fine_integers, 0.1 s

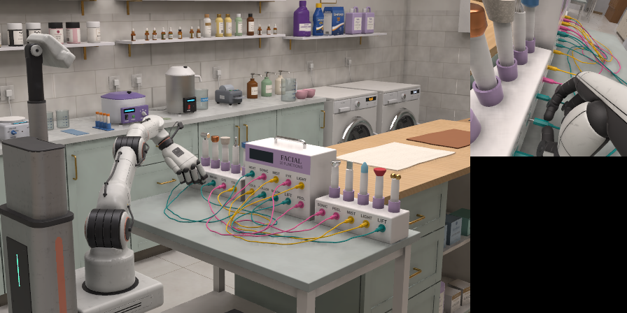R 722 340 39, 40 1 -92, -9 -99 -5, 2, tips 24 49 154, 30 81 158, 9 63 90, -14 60 80, -32 59 73. Base. Camera -1010 -1598 746, 69 69 -22, 70 -71 0
72226,33951,3944,-30437,1586,-6398,194,2379,4892,15424,3023,8083,15760,925,6350,8994,-1449,6040,8019,-3151,5932,7272,0,0,0

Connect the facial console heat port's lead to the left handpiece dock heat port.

71004,34038,3944,-30443,1590,-6391,0,2398,5125,15469,2646,7456,15658,830,6180,10525,-1453,5677,9362,-2963,5568,8423,-3,7,3
